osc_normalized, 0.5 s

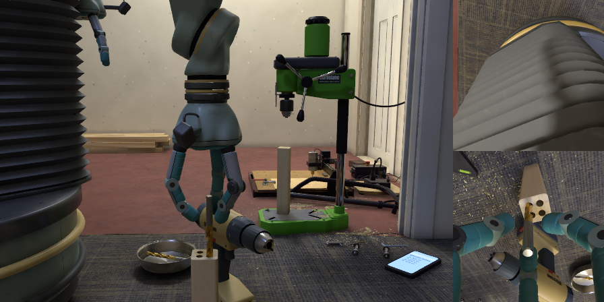R 226 -549 286, 0 0 -100, 0 100 0, 29, tips 0 -23 147, 19 11 147, -20 11 146. L 308 -56 517, 0 0 -100, 0 -100 0, 142, tips 0 82 147, 71 -41 147, -71 -41 147. Camera -153 -961 458, 70 70 -16, 70 -71 -1

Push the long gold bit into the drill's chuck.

[0.000, 0.000, 0.000, 0.000, 0.000, 0.000, 0.73, 0.000, 0.039, -0.001, -0.027, -0.014, -0.001, 0.025, -0.014, -0.001, 0.000, 0.000, 0.000, 0.000, 0.000, 0.000, -0.74, 0.000, -0.078, 0.001, -0.071, 0.041, 0.001, 0.071, 0.041, 0.001]
